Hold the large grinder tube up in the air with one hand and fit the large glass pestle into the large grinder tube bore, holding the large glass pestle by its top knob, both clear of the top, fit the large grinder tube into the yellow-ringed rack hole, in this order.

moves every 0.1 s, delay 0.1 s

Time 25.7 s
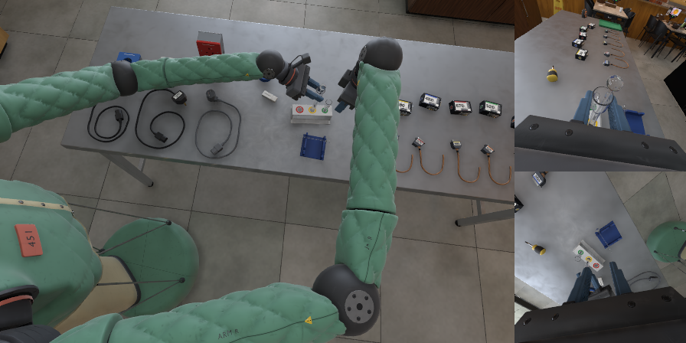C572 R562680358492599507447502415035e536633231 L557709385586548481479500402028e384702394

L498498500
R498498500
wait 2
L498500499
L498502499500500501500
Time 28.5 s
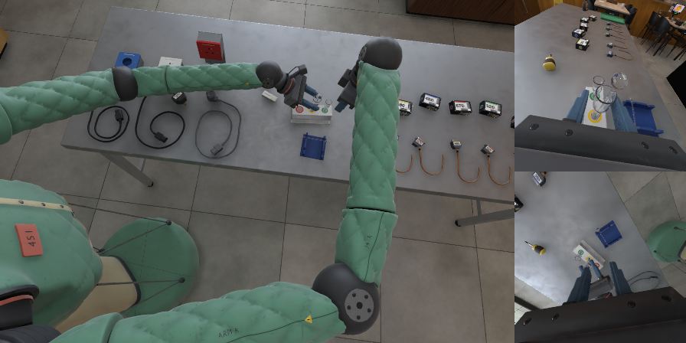C572 R562680359492599507447502415035e536633231 L557722385585549482479500402041e383706391

L487491502
L480487503
L473480505
L468474506
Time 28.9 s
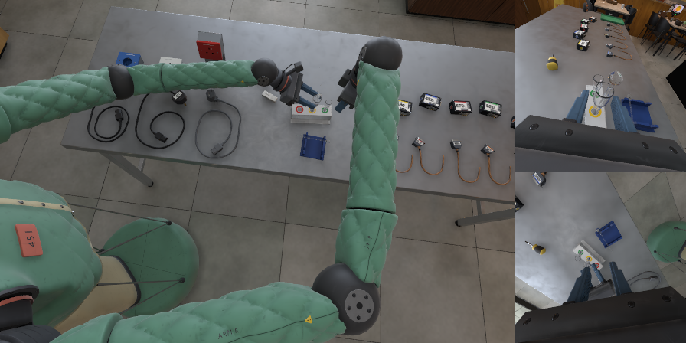C572 R562680359492599507447502415035e536633231 L552719386586549482479500402041e378706393

L466470506
L467469506
L473473505
L481480503
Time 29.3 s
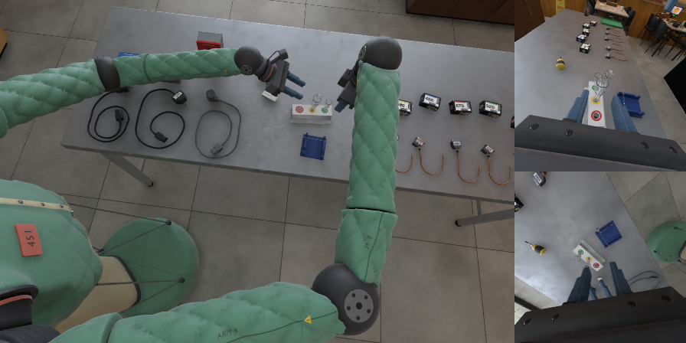C572 R562680359492599507447502415035e536633231 L538707389586549482480500402041e367704400

L489488501
hold
hold
hold
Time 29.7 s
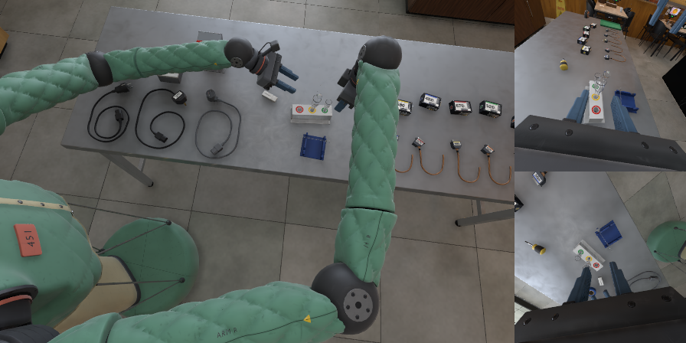C572 R562680359492599507447502415035e536633231 L533702390585549482479500402041e362703403

hold
hold
hold
L499498500
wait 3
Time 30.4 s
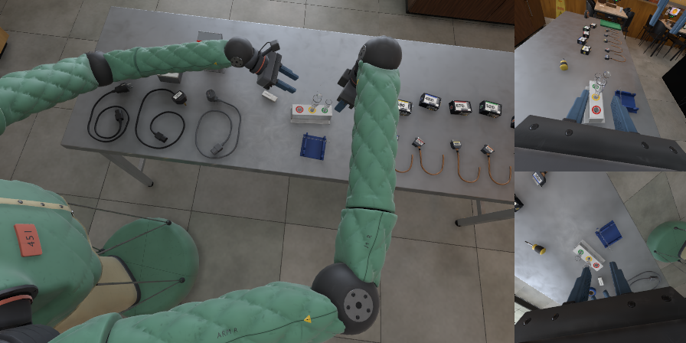C572 R562680359492599507447502415035e536633231 L533702390586549482479500402041e362703403

hold
hold
hold
hold
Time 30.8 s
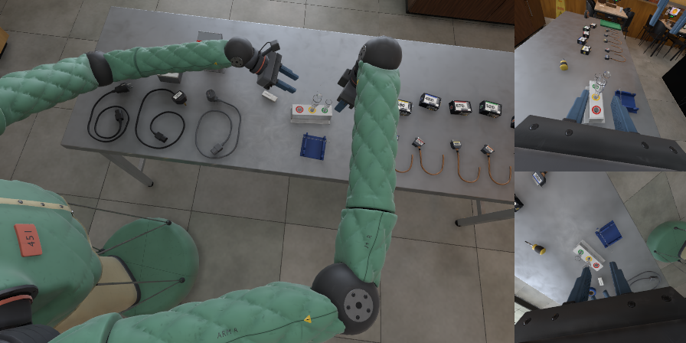C572 R562680359492599507447502415035e536633231 L533702390586549482479500402041e362703403

hold
hold
hold
hold
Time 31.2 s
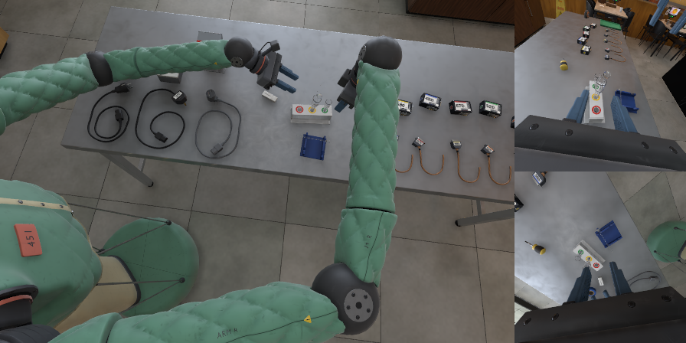C572 R562680359492599507447502415035e536633231 L533702390586549482479500402041e362703403

done
